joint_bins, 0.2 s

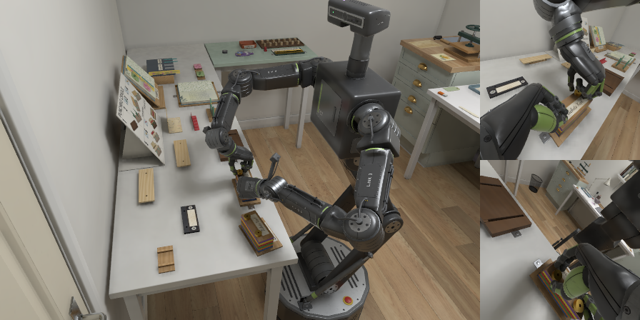R joints 86 8 -104 74 115 -102 -138, 400 -50 80, 0 0 -100, -92 -38 0, 26, tips 15 26 124, 24 68 125, 6 67 125, -10 40 66, -21 39 59. L joints 50 55 -77 118 70 -27 47, 379 43 79, -29 -64 -71, -91 42 0, 0, tips 16 -40 124, 23 -50 125, 5 -43 120, -10 -41 60, -21 -40 55. Torso joints 473. Base. Camera 636 999 927, -18 -78 -60, -98 21 1

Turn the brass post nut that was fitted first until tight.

128 126 128 130 122 124 115 70 128 128 128 128 128 128 128 128 128 128 128 128 128 128 128 128 128 128 128 128 128 128 0 128 128 128 128 128 128 128 128 128 128 128 128 128 128 128 128 128 128 128
